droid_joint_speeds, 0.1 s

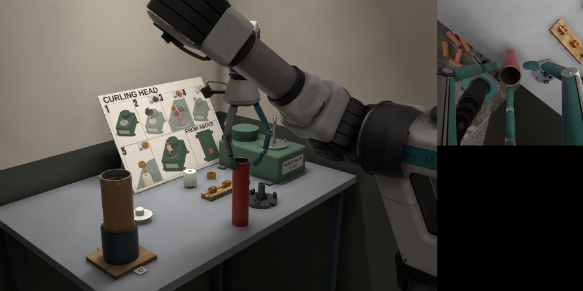R joints 136 10 71 133 -125 -74 23, 61 -470 168, 0 0 -100, -97 -23 0, 54, tips 0 -33 200, 29 17 200, -29 17 199. Torso joints 225. Base. Camera 857 266 575, -66 -68 -32, -71 70 0

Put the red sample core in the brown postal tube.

[0.00, 0.00, 0.00, 0.00, 0.00, 0.00, 0.00, 0.76, 0.000, 0.000, 0.000, 0.000, 0.000, 0.000, 0.000, 0.000, 0.000, 0.000, 0.000, 0.000, 0.00]
